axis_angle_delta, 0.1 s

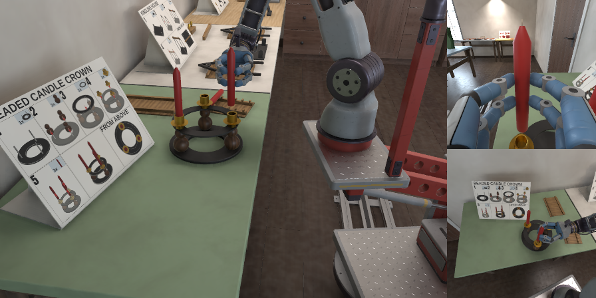R 645 0 240, 22 97 -11, 98 -22 2, 15, tips 18 -14 146, 18 17 146, -18 17 146, -18 -15 146. Base. Camera 723 1045 644, -4 -85 -52, -100 5 0

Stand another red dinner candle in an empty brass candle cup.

position: -0.3 -0.3 -1.2; rotation: 1.00 -0.05 0.00 0.7; gripper: 0.1; thumb: 0.0 1.3 -0.5; index: 0.0 -2.0 -0.9; middle: 0.0 -2.0 -0.9; ring: 0.0 1.9 -0.8
base: 0.0 0.0 0.0
